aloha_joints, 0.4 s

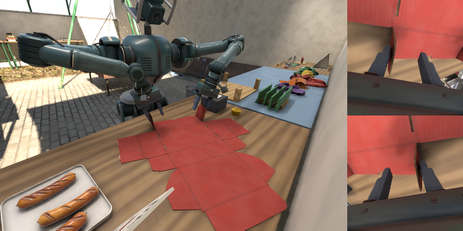R joints 108 55 -115 133 -88 56 -93, 340 -126 65, 7 34 -94, -20 -92 -34, 50. L joints 109 43 -116 116 -70 55 -128, 385 96 66, -7 -34 -94, -19 -92 35, 50. Torso joints 327. Base. Camera 903 -418 398, -73 51 -46, 56 83 3
[1.900, 0.750, -2.031, 2.032, -1.228, 0.969, -2.239, 0.46, 1.889, 0.961, -2.009, 2.325, -1.533, 0.972, -1.619, 0.46, 0.327, 0.000, 0.000, 0.000]

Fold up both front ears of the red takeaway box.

[1.779, 0.686, -2.002, 2.016, -1.247, 0.818, -2.216, 0.46, 1.763, 0.866, -1.998, 2.282, -1.683, 0.795, -1.519, 0.45, 0.327, 0.000, 0.000, 0.000]
